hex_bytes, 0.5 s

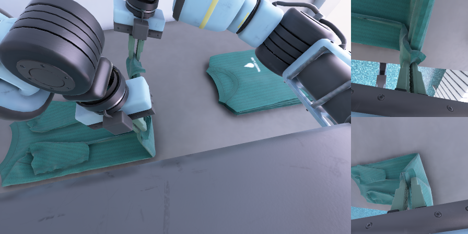R -116 313 360, -32 94 -7, 93 33 19, 8. L -79 313 137, 17 99 3, 97 -17 19, 3. Base. Head -12 63. Camera 1252, 0 89 45, 100 0 0

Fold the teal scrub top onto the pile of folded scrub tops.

7FB41665F9708057FCEE180A5554967308067FFFE6800800800800800
